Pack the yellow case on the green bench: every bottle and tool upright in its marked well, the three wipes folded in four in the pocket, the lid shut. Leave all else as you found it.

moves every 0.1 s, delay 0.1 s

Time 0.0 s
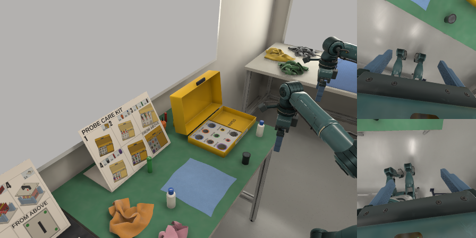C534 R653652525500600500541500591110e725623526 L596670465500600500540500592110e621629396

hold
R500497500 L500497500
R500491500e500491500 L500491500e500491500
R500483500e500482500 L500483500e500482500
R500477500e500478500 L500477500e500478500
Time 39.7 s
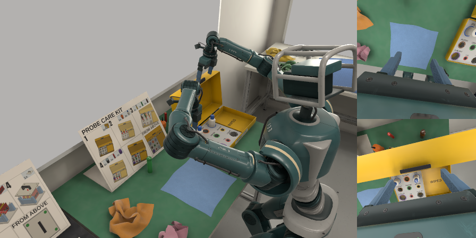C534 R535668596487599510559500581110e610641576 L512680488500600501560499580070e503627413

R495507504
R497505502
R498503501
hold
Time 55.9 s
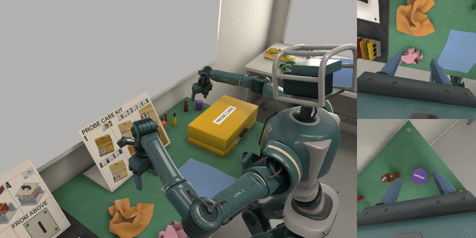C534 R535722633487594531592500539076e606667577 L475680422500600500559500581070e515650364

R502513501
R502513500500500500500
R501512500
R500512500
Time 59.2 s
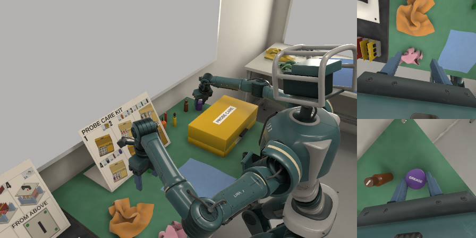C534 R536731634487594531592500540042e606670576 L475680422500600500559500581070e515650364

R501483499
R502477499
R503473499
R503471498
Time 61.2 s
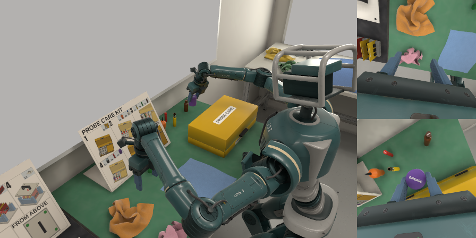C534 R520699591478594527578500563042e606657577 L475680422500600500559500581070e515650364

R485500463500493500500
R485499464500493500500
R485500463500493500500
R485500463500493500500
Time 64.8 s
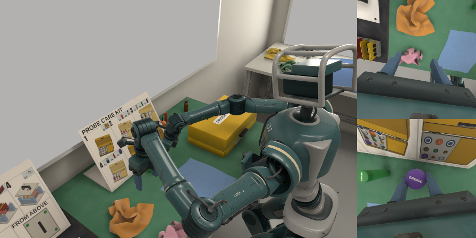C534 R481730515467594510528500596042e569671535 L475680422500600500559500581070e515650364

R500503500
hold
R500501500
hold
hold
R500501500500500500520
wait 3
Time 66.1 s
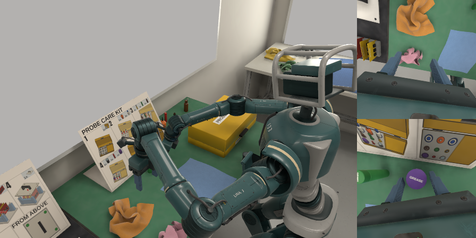C534 R481731515467594510528500596062e569671535 L475680422500600500559500581070e515650364

hold
hold
R500496500
R500493500
R501488501
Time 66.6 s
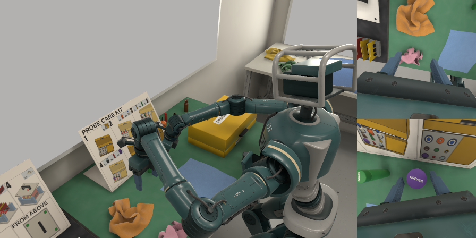C534 R481730515467594510528500596062e569670535 L475680422500600500559500581070e515650364

R501484500
R502478499
R502473499
R502471500
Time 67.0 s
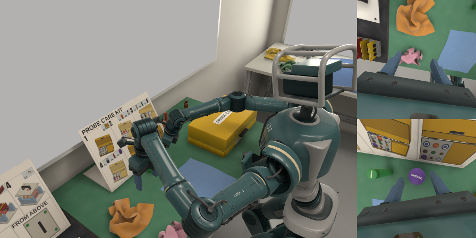C534 R482720515467594510528500596062e569665537 L475680422500600500559500581070e515650364

R503470501
R505471506500501500500e503489509
R506474512500502500500
R508482523501504501500
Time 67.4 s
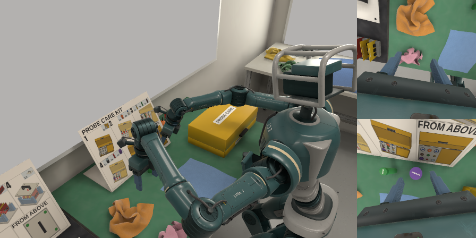C534 R483708518467594510530500596062e571660541 L475680422500600500559500581070e515650364

R510489533502507502500
R510495538502507503500
R510498539501507503500
R511500539501507502500
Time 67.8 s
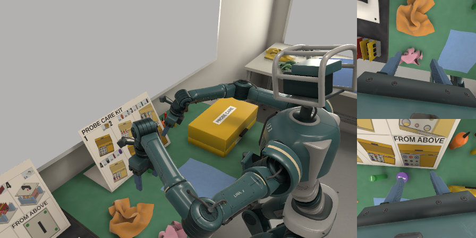C534 R488704533464592517539499592062e577658552 L475680422500600500559500581070e515650364

R511500538502507502500
R511500538502507502500
R511499538502507502500
R511499538501507503500
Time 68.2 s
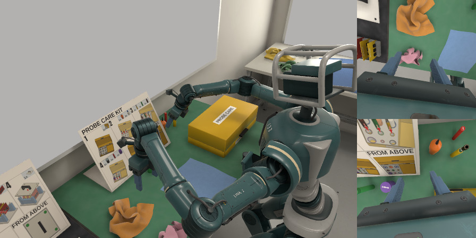C534 R493704550463590523549497587062e584658561 L475680422500600500559500581070e515650364

R511499539501507503497
R511500539502506502500
R510500539502507502500
R511499538502507502500
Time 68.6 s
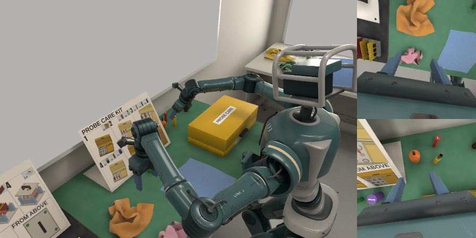C534 R498704568463588529558498581059e592658568 L475680422500600500559500581070e515650364

R511499538501507502500
R511499539501507503500
R511500539502507503500
R511500539502507502500
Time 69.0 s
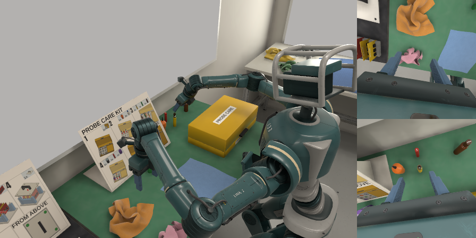C534 R504704585463586535567498575059e598659572 L475680422500600500559500581070e515650364

R510499538502507502500
R511499539502507503500
R511499538502507503500
R511499538502507502500
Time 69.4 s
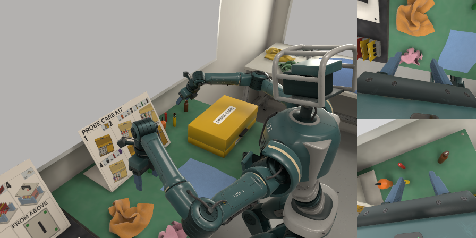C534 R509704602464583542574499567059e603659575 L475680422500600500559500581070e515650364

R511499539502507502500
R511499539502507503500
R511501538502507503500
R509506534501506503500
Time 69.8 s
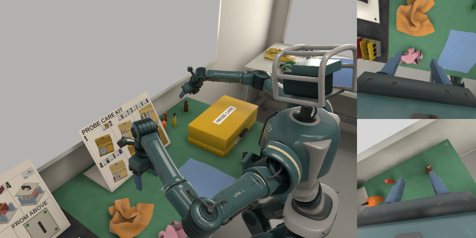C534 R514704619466581548581500558059e606660577 L475680422500600500559500581070e515650364

R506512527501505502500
R502517519
R499519510
R498519506
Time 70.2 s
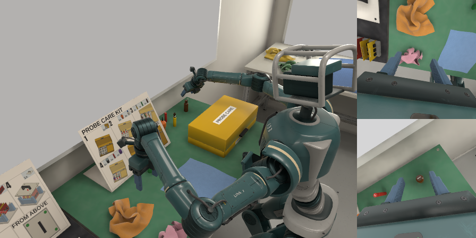C534 R516711628467580550584500555059e605663576 L475680422500600500559500581070e515650364

R498519504
R498516502
R498513501
R499509502
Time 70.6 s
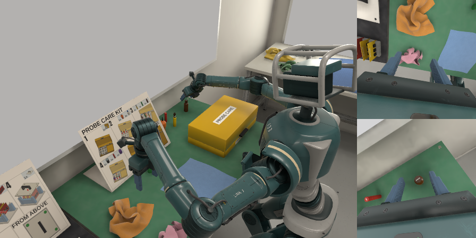C534 R515718629467580550584500555059e603667575 L475680422500600500559500581070e515650364

R499506501
hold
hold
hold
R500501500
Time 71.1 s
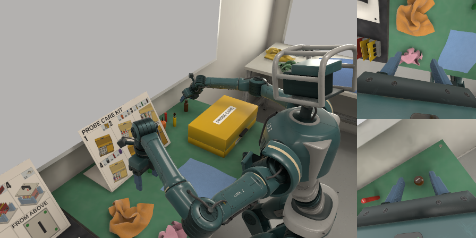C534 R515720629467580550584500555059e602668574 L475680422500600500559500581070e515650364

R500502501
R500504501
R499507500
R499509501
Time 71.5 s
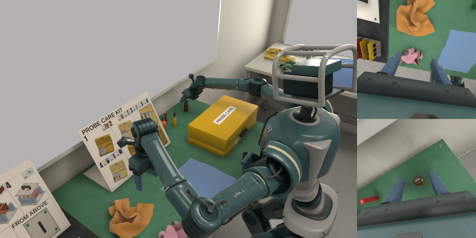C534 R515721630467580550584500555059e602668574 L475680422500600500559500581070e515650364

R499511502500500500497
R500512501
R500514500
R500513501500500500497
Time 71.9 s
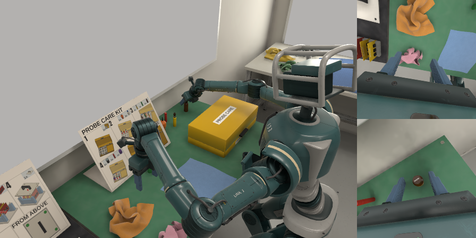C534 R515727630467580550584500555056e601671573 L475680422500600500559500581070e515650364

R499512501
R499510500500500500497
R500508499
R500504500500500500497
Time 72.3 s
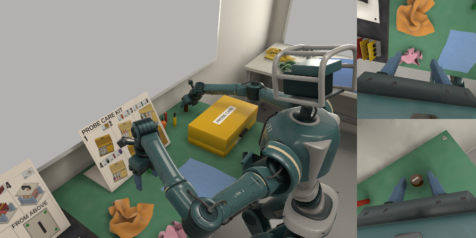C534 R514731630467580550584500555050e600673572 L475680422500600500559500581070e515650364

R500503501
R500501500500500500497
hold
hold
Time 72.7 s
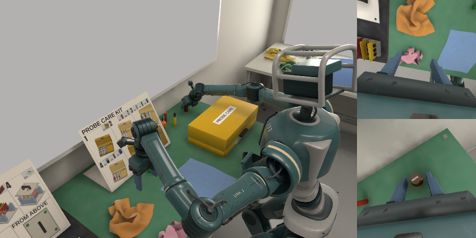C534 R514732630467580550584500555044e599673572 L475680422500600500559500581070e515650364

hold
R500500500500500500497
hold
R500500500500500500497
hold
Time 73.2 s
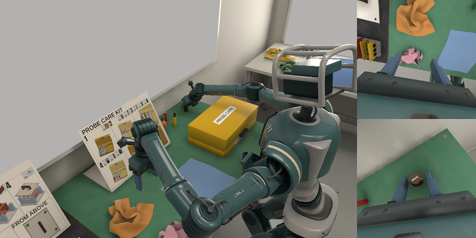C534 R514732630467580550584500555038e599673572 L475680422500600500559500581070e515650364

R500500500500500500497
hold
R500500500500500500497
hold
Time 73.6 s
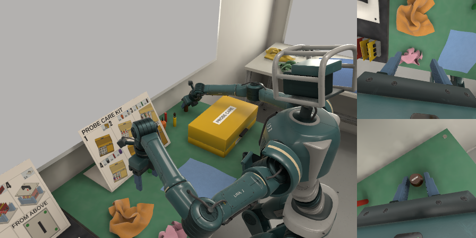C534 R514732630467580550584500555032e599673572 L475680422500600500559500581070e515650364

R500500500500500500497
hold
R500500500500500500497
hold
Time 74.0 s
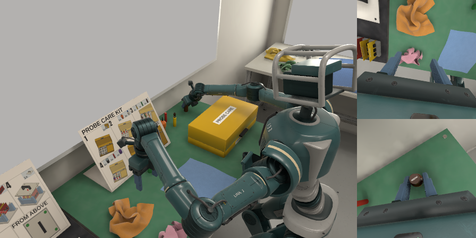C534 R514732630467580550584500555026e599673572 L475680422500600500559500581070e515650364

R500500500500500500497
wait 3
R500498500
R501494499
R502488499
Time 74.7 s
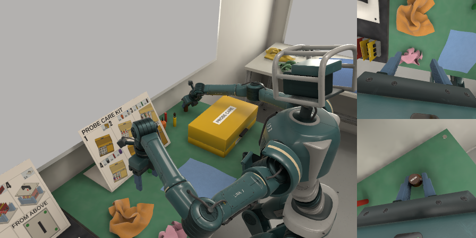C534 R515731630467580550584500555026e600673572 L475680422500600500559500581070e515650364

R503483499
R503477498
R504473497
R504470497
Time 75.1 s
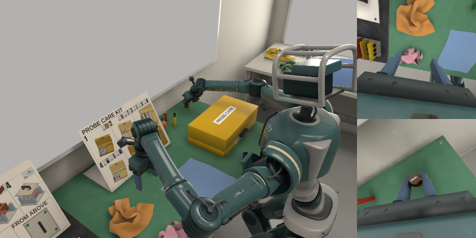C534 R516721629467580550584500555026e604668575 L475680422500600500559500581070e515650364

R504470497
R504470496
R504470495
R503472490500499500500
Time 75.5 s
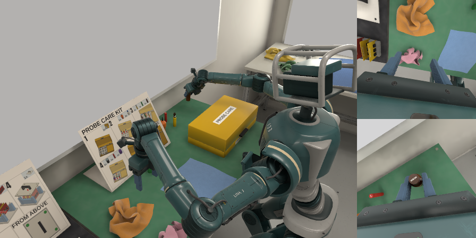C534 R517708627467580550584500555026e607662577 L475680422500600500559500581070e515650364

R501475483500498500500
R499481473500494500500e509495504 Le500499500
R496488464500491500500
R495495461500490499500
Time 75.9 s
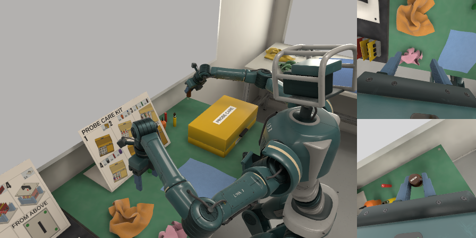C534 R517699616463580547579500562026e611659579 L475680422500600500559500581070e515650364

R493499459500490499500
R494501459500491500500
R494501460500491500500
R494501460500491500500
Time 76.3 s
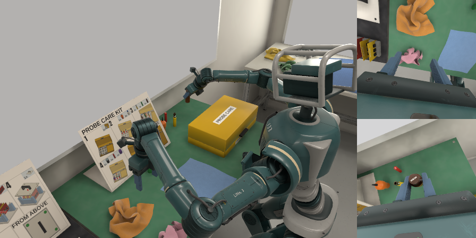C534 R514698598456580542569500572026e612659580 L475680422500600500559500580070e515650364

R493501458499491500500
R494501459499491499500
R494500460500491499500
R493500459500490500500
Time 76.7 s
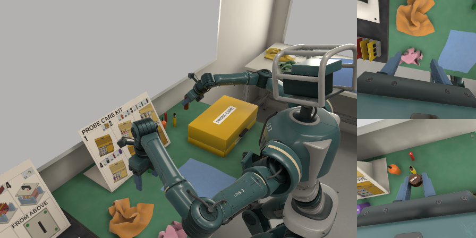C534 R510698580451580535558500581026e610659578 L475680422500600500559500581070e515650364

R493501459500490500500
R494501460500491500500
R493501459500491500500
R492500459500491500500
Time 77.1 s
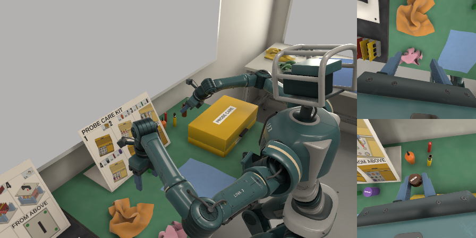C534 R507699562446580528546500589026e605659576 L475680422500600500559500581070e515650364

R492501462500492500500
R495500477500495500500
R498500493
hold
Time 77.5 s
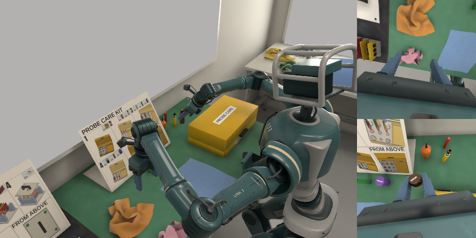C534 R504699551444580524539500592026e601659574 L475680421500600500559500581070e515650364

hold
R495501483500497500500
R490501466500494500500
R487501460500493500500
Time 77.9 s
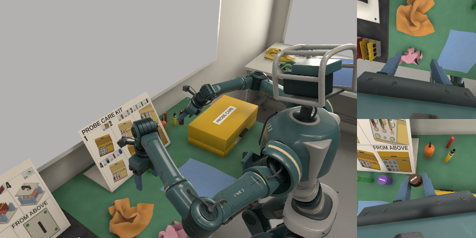C534 R502699544443580521535500594026e597659571 L475680422500600500559500581070e515650364

R486501462500494500500
R486502462500494500500
R486501462500493500500
R486501461500493500500
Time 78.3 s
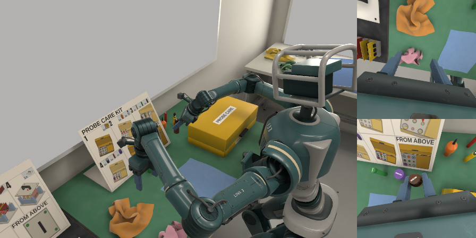C534 R496700527442580515525500597026e587659564 L475680422500600500559500581070e515650364

R486501462500493500500
R486501462500493500500
R486501462500494500500
R486502461500494501500
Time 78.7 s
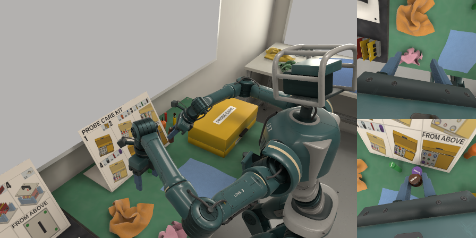C534 R489700510441580509515500599026e578658554 L475680422500600500559500581070e515650364

R486503461500493501500
R486507463500492500500
R488512466500492500500
R491518475
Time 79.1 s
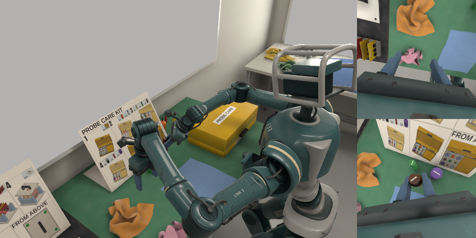C534 R483703494440580502504500600026e572660542 L475680422500600500559500581070e515650364

R494521485
R497524492
R499526496500499500500
R499526498e500519497
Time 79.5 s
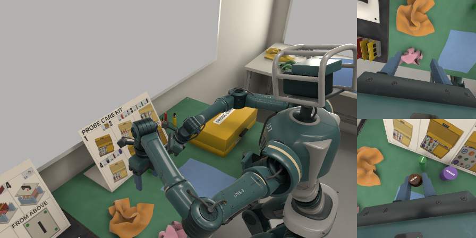C534 R481714489440580502503500600026e570665538 L475680422500600500559500580070e515650364

R499526500e501519498
R500526500e501515498
R500525501e501513498
R500520500e501510498
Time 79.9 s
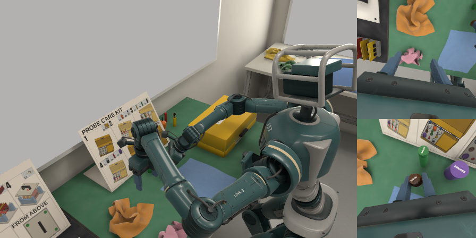C534 R481726489440580502502500600026e570673537 L475680422500600500559500581070e515650364

R500514500e501507499
R500509500e500504499
R500506500
R500504500
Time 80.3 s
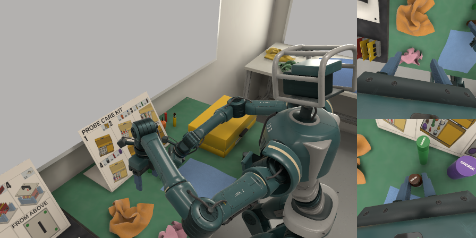C534 R481730489440580502503500600026e570675537 L475680422500600500559500581070e515650364

R500503500
R500502500
R500503500
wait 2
R500503500500500500520
hold
